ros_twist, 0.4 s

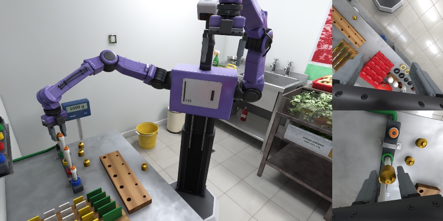R 480 -616 152, 0 0 -100, -96 27 0, 39. L 460 74 581, 0 0 -100, 0 100 0, 94. Base. Camera 1106 76 704, -87 -23 -44, -28 96 4

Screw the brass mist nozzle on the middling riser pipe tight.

right_twist: {linear: {x: 0.000, y: 0.000, z: 0.000}, angular: {x: 0.00, y: 0.00, z: 1.24}}
right_gripper: {position: 0.039}
left_twist: {linear: {x: 0.000, y: 0.000, z: 0.000}, angular: {x: 0.00, y: 0.00, z: 0.00}}
left_gripper: {position: 0.094}
cmd_vel: {linear: {x: 0.000, y: 0.000}, angular: {z: 0.000}}
